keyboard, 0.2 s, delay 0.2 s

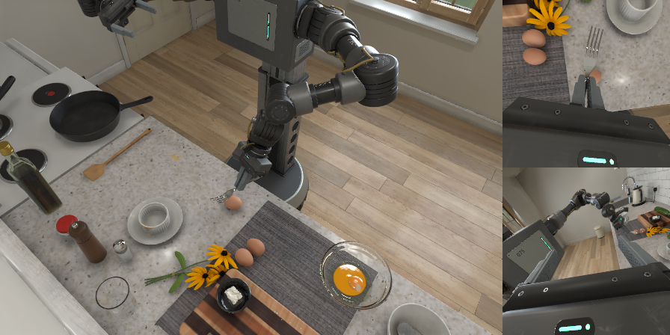R -334 551 1032, 88 7 -47, -47 19 -86, 110. L -23 828 608, -37 88 -29, -55 5 83, 6. Camera 959, 1 77 63, 100 -1 0

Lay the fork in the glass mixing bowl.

L> d41 r2 s27 i1 e1 l3 x6
